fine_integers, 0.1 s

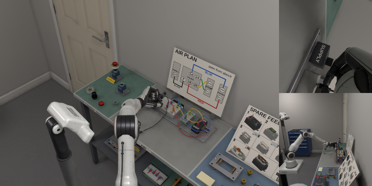R 768 374 65, 75 -55 -36, 59 81 -1, 0, tips 25 51 154, 26 78 157, 9 65 89, -14 62 79, -31 59 72. Base. Camera -298 -419 1307, 55 51 -66, 67 -74 -1
76810,37429,6536,6056,18708,-4235,0,2451,5131,15407,2599,7781,15718,925,6459,8890,-1408,6159,7889,-3125,5923,7201,0,0,0

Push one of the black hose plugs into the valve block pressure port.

76726,37368,6143,6044,18727,-4251,36,2655,6030,15059,2799,6931,15268,924,6459,8901,-1444,6125,7910,-3062,5910,7236,5,5,-2
